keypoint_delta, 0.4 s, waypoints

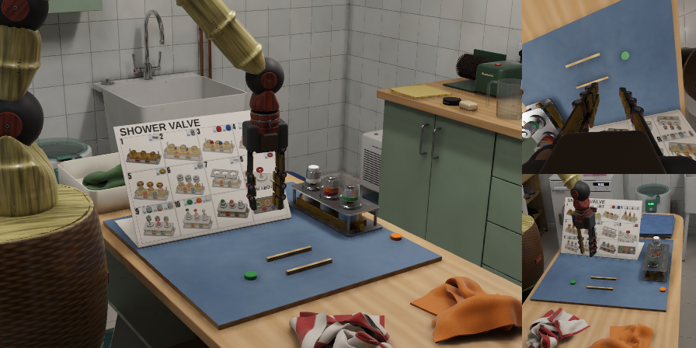R 14 590 1554, 1 100 1, -96 1 -27, 43. Base. Camera 755, 0 32 95, 100 -1 0

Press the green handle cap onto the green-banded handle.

R473554429500501498500500498 B500500500
